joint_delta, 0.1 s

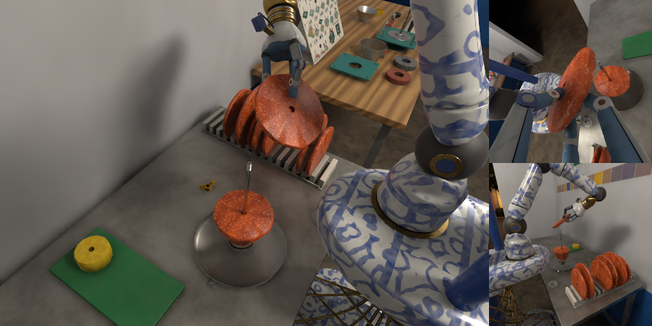R joints 0 24 -20 100 33 108 8, 369 34 416, -51 64 -57, 55 -26 -79, 4, tips 0 -18 146, 6 3 145, -4 3 146. Torso joints 591. Base. Camera 173 558 767, 33 -62 -71, -85 -53 7

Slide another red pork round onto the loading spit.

R529510528500527513375518t500524486i473484476m527484475 B500500500
